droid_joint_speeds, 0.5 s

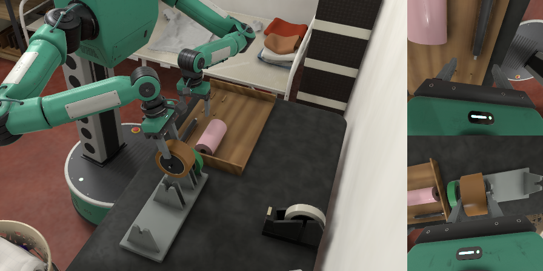R joints 73 70 -64 117 -102 86 36, 556 -367 203, 32 4 -95, 15 -99 1, 51. L joints 62 14 -79 114 -119 104 12, 433 -34 57, 9 1 -100, -98 -15 -9, 81. Torso joints 548. Camera 1030 -1030 992, -36 64 -67, 86 51 3

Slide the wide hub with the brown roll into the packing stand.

[-0.11, 0.02, -0.04, 0.00, -0.08, -0.12, 0.02, 0.62, 0.02, 0.01, -0.03, 0.00, 0.01, -0.03, 0.01, 0.80, 0.001]
